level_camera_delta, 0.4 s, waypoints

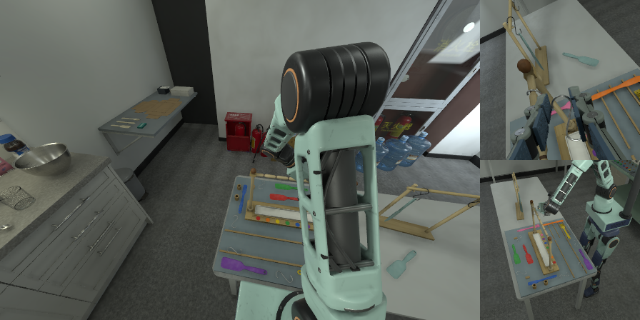R 338 488 391, 81 56 -16, -27 12 -96, 27. Base. Camera 1599, 0 67 74, 100 0 0

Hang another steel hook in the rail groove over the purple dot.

R503502523502499500498 B500500500
